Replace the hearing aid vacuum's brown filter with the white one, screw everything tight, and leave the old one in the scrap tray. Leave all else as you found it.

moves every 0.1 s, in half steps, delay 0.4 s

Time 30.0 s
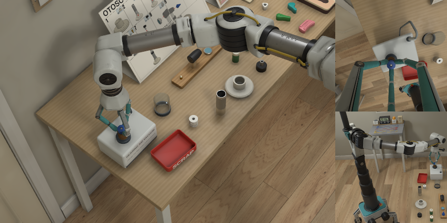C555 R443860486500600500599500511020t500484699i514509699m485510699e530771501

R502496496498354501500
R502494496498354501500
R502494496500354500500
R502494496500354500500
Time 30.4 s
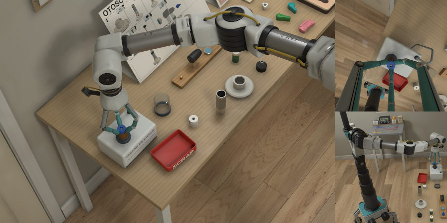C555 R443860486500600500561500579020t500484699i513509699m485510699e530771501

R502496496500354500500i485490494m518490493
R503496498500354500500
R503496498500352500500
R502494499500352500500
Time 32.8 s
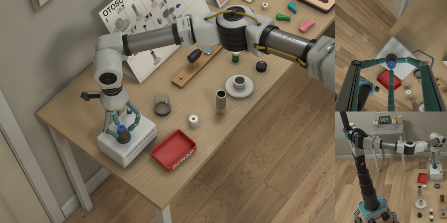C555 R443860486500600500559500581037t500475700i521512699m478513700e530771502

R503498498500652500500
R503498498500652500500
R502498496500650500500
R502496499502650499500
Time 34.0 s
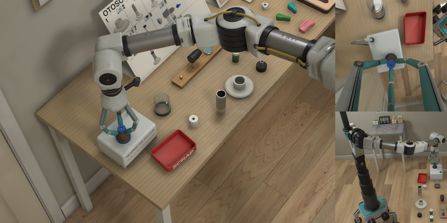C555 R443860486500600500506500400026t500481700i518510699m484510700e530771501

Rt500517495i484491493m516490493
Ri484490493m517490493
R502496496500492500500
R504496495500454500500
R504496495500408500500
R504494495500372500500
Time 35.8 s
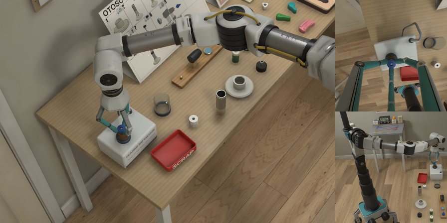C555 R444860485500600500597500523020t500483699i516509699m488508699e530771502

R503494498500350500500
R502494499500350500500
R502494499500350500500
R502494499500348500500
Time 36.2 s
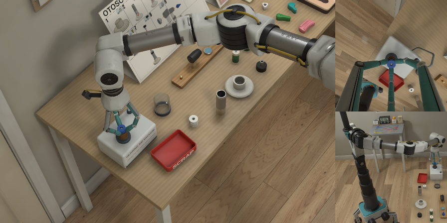C555 R444860486500600500548500588020t500484699i516509699m488508699e531770502

R502496499500348500500
R501496497500348500500
R501494497500356500500t500511497i488490495m512492496
R501494497500394500500t500504499i496497499m504497499
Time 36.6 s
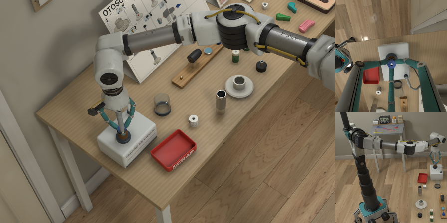C555 R444860486500600500468500595020t500484699i516510699m487508699e531770502

R502496496500440500500t500499500i501500500m500501500
Rt500499500i502501500m499501500
R503496498500502500500t500498500
R503496498500546500500t500498500i502501500m499501499
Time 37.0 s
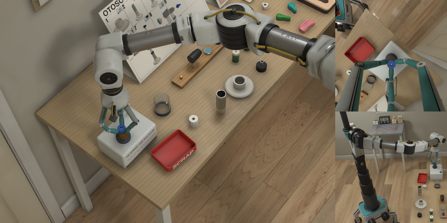C555 R444860486500600500408500540020t500484699i515510699m487508699e530770502

R502496499500592500500t500495500i505502500m495503499
R502498499500628500500t500495500i504502500m494504499
R502498499500644500500t500496500m495502500
R502498496500650500500i501500500
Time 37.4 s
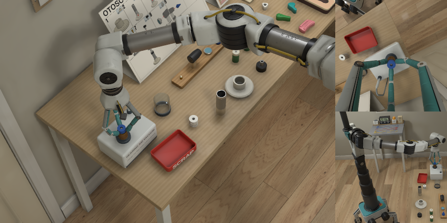C555 R444859486500600500401500515025t500482699i517511699m484509700e530769502

R502496496500650500500
R502496496500650500500
R503496498500650500500
R503496498500652500500
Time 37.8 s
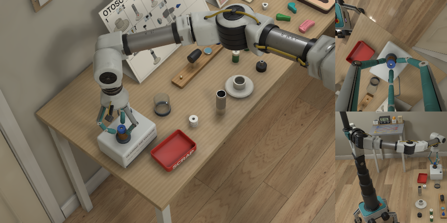C555 R443859486500600500425500567036t500476700i521513699m479513699e530770502

R503496498500652500500
R502496496500652500500
R502498496502650499500e497498495
R502498496502650499500
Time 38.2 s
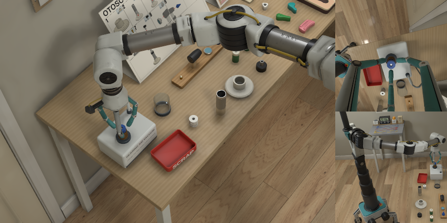C555 R443859486500600499499501600037t500475700i522512699m478512699e530770502

R501498497502650499500
R501496497500650500500
R503496498500650500500
R503496498500652500500
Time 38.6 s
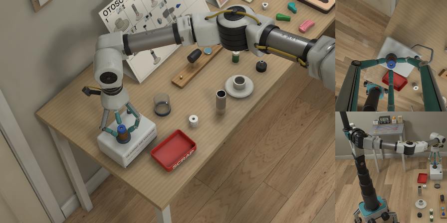C555 R443859486500600499574501567037t500475700i522512699m478512699e531771502

R503496498500652500500
R501496497500652500500
R502498496502650499500t500503500i498499500m502499500
R502498496502650499500t500505500i496498500m504498500
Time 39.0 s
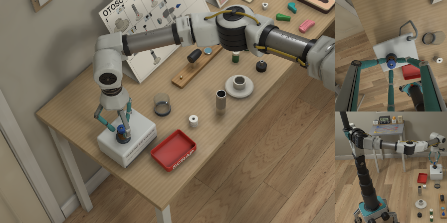C555 R443859486500600500600500491037t500475700i522512699m478512699e530771501

R502498496502642499500t500505500
R501496497500604500500t500505500i496498500m504498500
R502496499500560500500t500505500i496498500m504498500
Rt500500499i496498500
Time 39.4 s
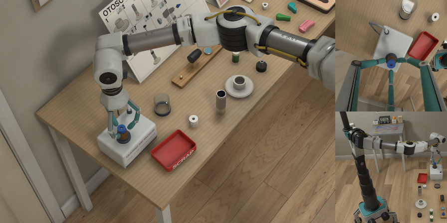C555 R443859486500600500559500419036t500476700i521512699m478512699e530771501

Rt500499499i501500500m503498500
Ri501500500m504498501
Ri499499500m500501500
Rt500505499i492496498m506497498
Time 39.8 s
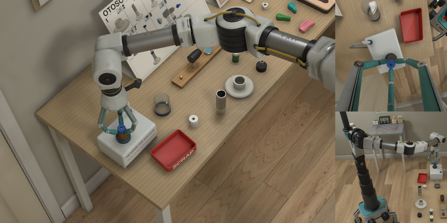C555 R443859486500600500499500400025t500481700i517510699m484509699e530772501

Rt500508498i489494497m509495496
R503496498501474502500t500506498i492495497m507496497
R502496496501430502500t500506498i491494497m508495497
R504496495500388500500t500508498i490493496m510494496
R504496495500362500500i489493496m511494496
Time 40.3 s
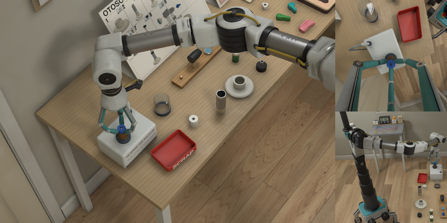C555 R443859486501600500496500400022t500481699i515509699m486508699e530772501

R504496495500354500500m511495496
R504496495500350500500t500510497i488491495m513495496
R504496495500350500500t500512496i486490494m515494495
R504496495500348500500t500513496i484489493m516493494
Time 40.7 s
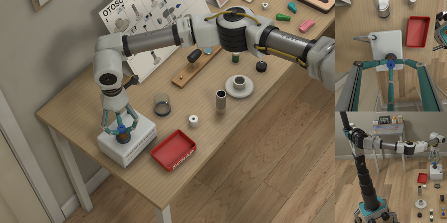C555 R443859485500600500534500406021t500482699i514509699m486507699e530771501

R505496497500348500500
R505496497498348501500
R505496497500350500500
R505496497500350500500
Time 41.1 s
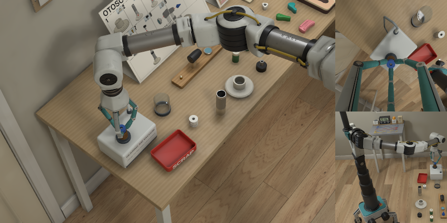C555 R444859485500600500592500461020t500482699i514509699m487507699e530771502

R505496497500350500500
R505496497500348500500
R505496497500348500500
R503496498500348500500
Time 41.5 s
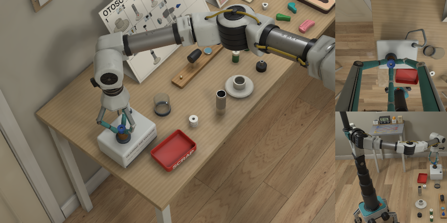C555 R444859486500600500590500543020t500482699i515509699m487507699e531771502

R503496498500348500500
R503496498500350500500
R503496498500350500500
R503496498500350500500i484487493
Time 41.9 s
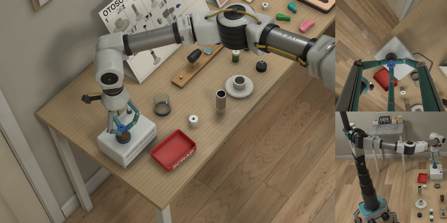C555 R444859486500600500529500596020t500483698i515509699m488508699e531770502

R503496498499348498500
R503496498500348500500
R502496496500374500500t500505498i492493497m507496497
R503496498500418500500t500499500i499500500m500499500
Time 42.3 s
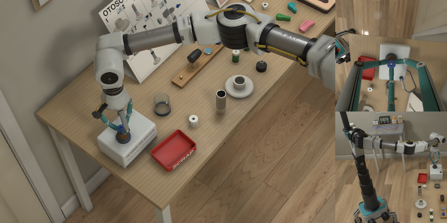C555 R444859486500600500449500586020t500483698i515510699m487508699e531770502

R503496498502460499500i501501500m499500500
R503496498t500498500i502500500
R503496498502522499500t500498500i502500500m499501500
R503496498500570500500t500497500i502500500m499501500
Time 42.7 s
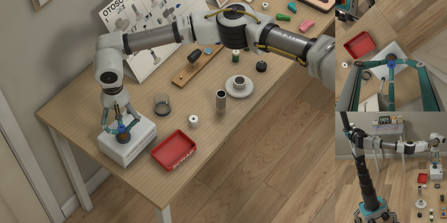C555 R444859486500600499403500525021t500483698i515510699m487509699e531770502

R503496498500614500500t500496501i504502500m494503500
R503498498500638500500t500496501i504501500
R501498497500648500500
R501498497500650500500t500498500
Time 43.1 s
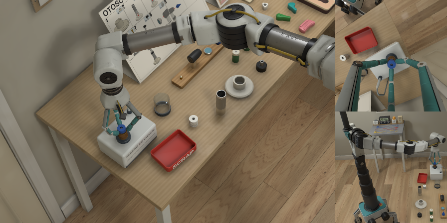C555 R444859486500600500402500520026t500480698i517511700m484510699e530769502

R502496496500650500500
R503496498500650500500e500496500
R503496498501650502500
R501496497501652502500
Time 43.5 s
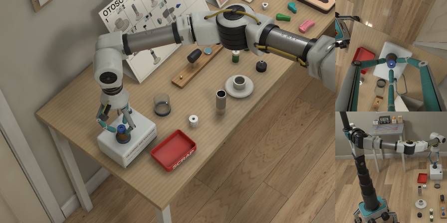C555 R444859486500600500441501581035t500476699i521512700m479513699e530770502

R502496496500652500500
R502498496500650500500
R502498496500650500500
R502498496500650500500
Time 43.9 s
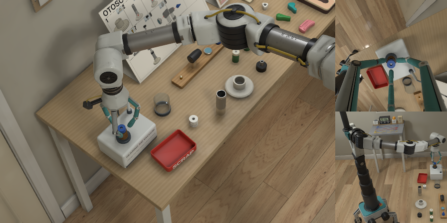C555 R444859486500600500520500598036t500475699i521512700m479513699e531770502

R502496496500650500500
R502496496500650500500
R502496499500650500500
R501496497500652500500
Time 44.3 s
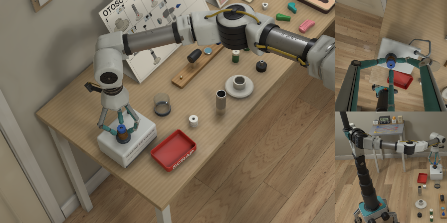C555 R444859486500600500586500551036t500475699i521512700m479513699e531770502

R502496496500652500500
R502496496502652499500
R502496496502650499500t500504500i495497500m504498500
R502498496500650500500
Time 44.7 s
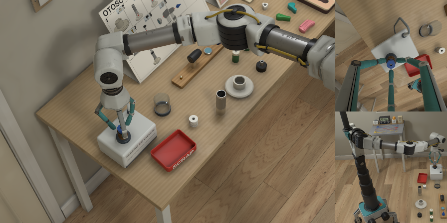C555 R444859486500600500596500470036t500475699i521512700m479513699e531770502

R503498498500626500500t500504500i495497500m504498500
R503498498500582500500t500504500i495497500m503497500
Rt500504500i495497500m503497500
Rt500504500m503498500
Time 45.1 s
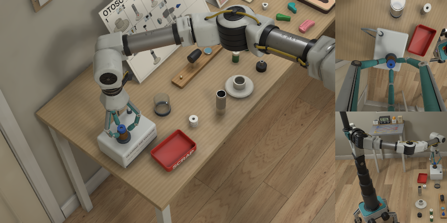C555 R443859485500600500542500409031t500477699i519511700m481512699e531771502

Rt500502499i496498498
Rt500507498i490495496m508495497
Rt500512496i483491493m515491494
Rt500514495i481490492m517490493
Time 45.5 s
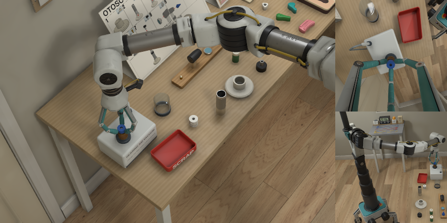C555 R444859485500600500497500400023t500481700i515508700m484509699e531771501

R502496499500492500500t500509497i487493495m510494496
R502496499500454500500
R502494499500408500500
R501494497500372500500m511493496
R501494497500356500500
